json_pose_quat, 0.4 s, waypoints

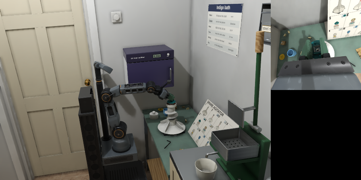R 477 -60 280, 84 -1 -54, -1 -100 1, 25. Base. Camera 8 -1577 963, 12 93 -36, 99 -15 -6
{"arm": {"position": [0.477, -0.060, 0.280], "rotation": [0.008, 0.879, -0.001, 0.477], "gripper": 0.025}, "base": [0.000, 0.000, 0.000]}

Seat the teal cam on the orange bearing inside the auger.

{"arm": {"position": [0.477, -0.060, 0.276], "rotation": [0.007, 0.879, -0.001, 0.478], "gripper": 0.015}}
